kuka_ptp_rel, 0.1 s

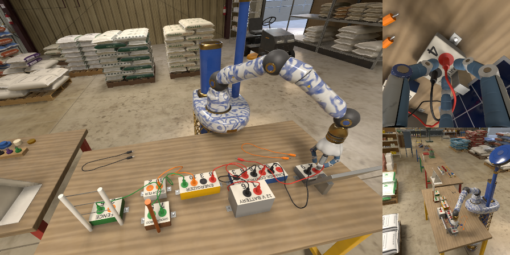R joints -29 56 15 72 -15 54 37, 520 351 83, 0 0 -100, 99 16 0, 29, tips 0 -22 147, 20 11 146, -19 11 146. Torso joints 578. Base. Camera 963 -264 714, -80 8 -60, 14 99 -6

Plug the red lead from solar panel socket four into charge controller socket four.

PTP_REL {A1 0.02, A2 -0.26, A3 0.04, A4 -0.02, A5 0.06, A6 0.27, A7 -0.03}
GRIP(28.6)
